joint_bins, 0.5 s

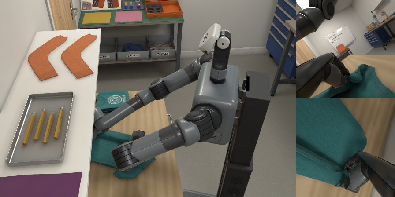R joints 61 -1 -64 34 35 -68 -29, 668 -46 42, 16 -74 -65, 33 66 -67, 30, tips 17 24 124, 26 71 125, 6 71 124, -15 70 122. L joints 68 47 -118 108 66 25 -5, 394 -42 45, -1 -53 -85, -9 84 -53, 0, tips 14 -38 124, 24 -51 125, 6 -52 125, -13 -48 121. Torso joints 735. Base. Camera 49 1025 1273, 22 -74 -64, -96 -27 -2

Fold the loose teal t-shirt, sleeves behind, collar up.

144 117 103 110 160 139 131 102 128 130 128 128 126 128 128 128 128 128 130 128 128 128 128 128 128 128 128 0 128 128 128 128 128 128 128 128 128 128 128 128 128 128 128 128
